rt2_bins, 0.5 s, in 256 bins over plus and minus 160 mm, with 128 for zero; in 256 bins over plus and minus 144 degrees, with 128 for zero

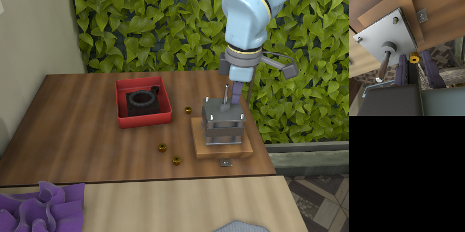R 455 -279 106, 0 0 -100, -22 -98 0, 27. Camera 618 214 463, -5 -77 -63, -100 6 1

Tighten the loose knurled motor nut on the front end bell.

0 118 124 128 128 128 184 161
